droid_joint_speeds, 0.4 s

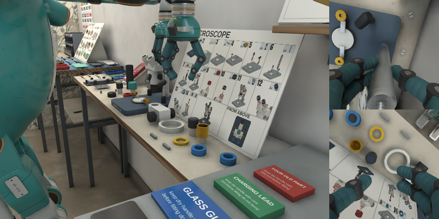R joints 54 69 -41 109 -98 97 98, 420 -306 174, -1 0 -100, -64 77 0, 34, tips 0 -26 145, 12 25 147, -12 25 147. L joints 93 20 -76 58 -91 86 63, 539 -9 165, 0 0 -100, 99 12 0, 15, tips 0 16 145, 12 -15 146, -12 -16 147. Torso joints 487. Base. Camera 34 -898 305, 46 83 -31, 87 -49 0

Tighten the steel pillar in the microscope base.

[0.00, 0.00, 0.00, 0.00, 0.00, 0.00, 0.00, 0.73, 0.000, 0.000, 0.000, 0.000, 0.000, 0.000, 0.000, 0.000, 0.000, 0.01, -0.02, -0.01, -0.02, 0.02, 0.00, -2.21, 1.00, 0.000, -0.003, 0.000, 0.000, 0.003, 0.000, 0.000, 0.000, 0.000, 0.000, 0.000, 0.000, 0.000]
